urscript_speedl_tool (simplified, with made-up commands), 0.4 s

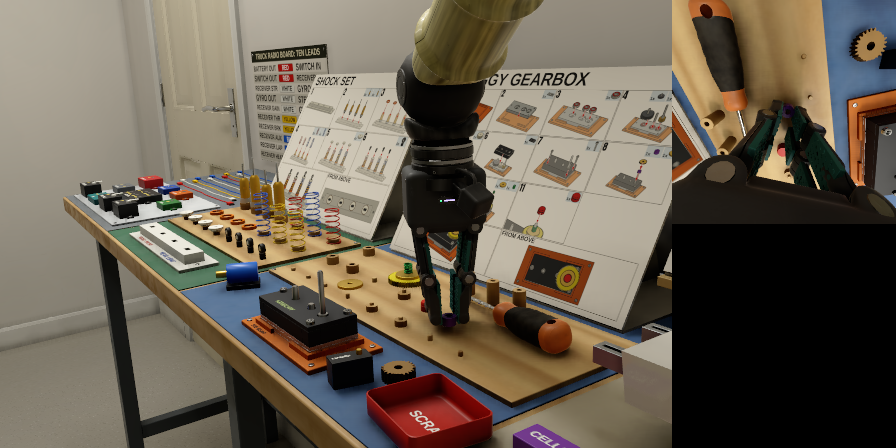R 103 263 695, 0 100 0, -100 0 -1, 15. Camera 291, -1 24 97, 100 6 0

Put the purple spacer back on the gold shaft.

speedl(in_tool([0.007, 0.064, -0.153, 0.00, -0.01, -0.45]), a=5)
rq_move(233)
